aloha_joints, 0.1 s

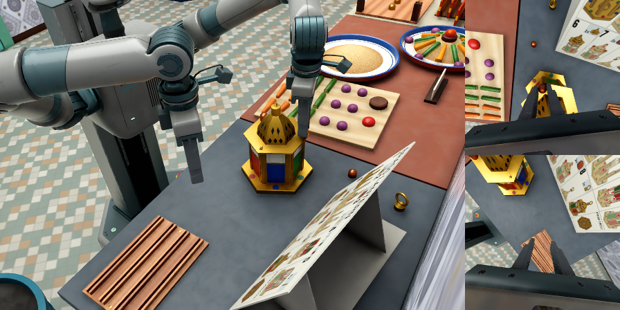R joints 138 31 -120 85 -51 93 -11, 603 -219 240, 0 0 -100, 82 -58 0, 42. L joints 124 21 -112 81 -58 87 77, 650 113 152, 0 0 -100, 42 -91 0, 22. Torso joints 486. Base. Camera 1076 -572 794, -53 52 -67, 75 66 -8
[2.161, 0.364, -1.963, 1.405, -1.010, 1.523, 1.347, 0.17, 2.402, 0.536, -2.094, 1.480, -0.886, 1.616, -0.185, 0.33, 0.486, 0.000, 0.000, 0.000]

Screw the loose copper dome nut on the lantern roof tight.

[2.106, 0.383, -1.865, 1.404, -1.077, 1.582, 0.804, 0.12, 2.401, 0.536, -2.094, 1.479, -0.886, 1.617, -0.186, 0.33, 0.486, 0.000, 0.000, 0.000]
